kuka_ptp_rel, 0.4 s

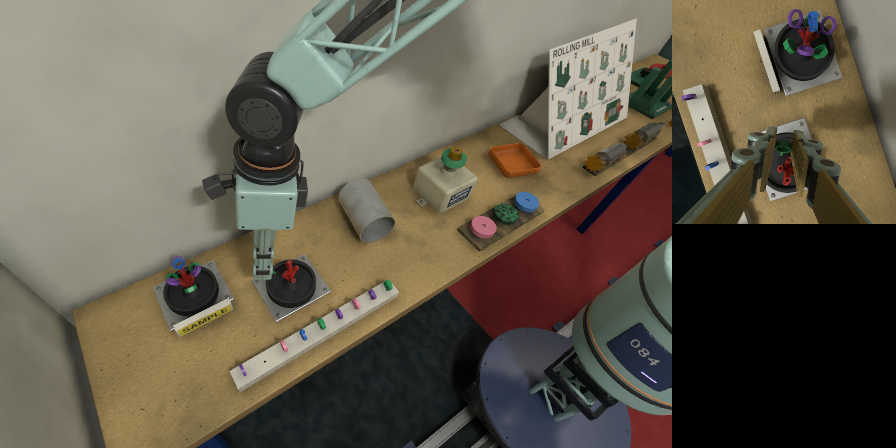R joints 38 44 91 5 39 -15, 743 -525 118, 12 -2 -99, -44 -90 -3, 21. Torso joints 146. Camera 865 -146 718, -38 -50 -78, -84 54 5

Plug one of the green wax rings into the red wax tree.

PTP_REL {A1 0.10, A2 1.90, A3 -0.39, A4 -3.09, A5 0.58, A6 4.21}
GRIP(21.2)
